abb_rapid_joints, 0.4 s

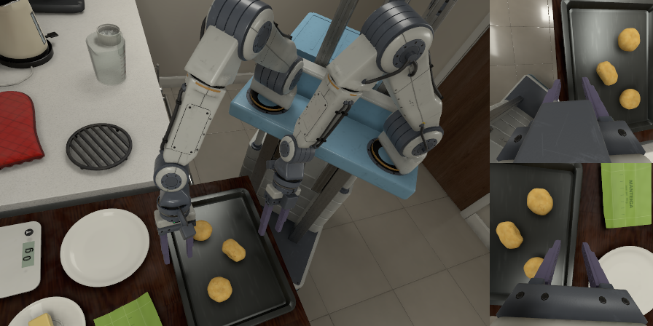R joints 9 44 111 52 21 77, 742 -185 48, 23 25 -94, 73 -69 0, 43. L joints -50 37 135 94 -21 3, 561 -15 49, 35 14 -93, 72 -67 17, 43. Torso joints 824. Camera 1000 -50 787, -63 -12 -77, -42 89 20
T_ROB_R: MoveAbsJ [8.5,44.2,110.9,52.0,21.0,76.5], vmax, fine, tool0;
T_ROB_R: g_MoveTo 42.6;
T_ROB_L: MoveAbsJ [-50.1,36.7,134.5,93.6,-20.9,3.3], vmax, fine, tool0;
T_ROB_L: g_MoveTo 43.0;
Set_torso [824.3];

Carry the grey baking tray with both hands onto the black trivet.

T_ROB_R: MoveAbsJ [7.1,50.0,108.1,59.7,18.7,69.7], vmax, fine, tool0;
T_ROB_L: MoveAbsJ [-47.6,43.9,132.4,77.3,-21.1,18.1], vmax, fine, tool0;
